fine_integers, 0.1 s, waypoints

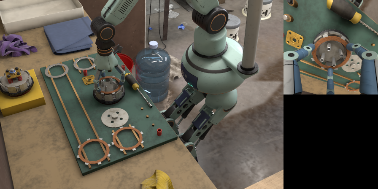R 461 13 94, 0 0 -100, 1 100 0, 94, tips 0 -55 147, 48 26 147, -49 26 147. Base. Camera 785 989 940, -33 -67 -67, -90 44 0
46141,1349,9357,-180,-31389,-28,9397,0,-5504,14693,4801,2627,14685,-4861,2614,14654,0,0,0

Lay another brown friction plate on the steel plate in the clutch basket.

46164,1342,8945,-176,-31399,-27,7918,0,-4587,14658,3033,1908,14549,-3133,1857,14522,-8,4,-2
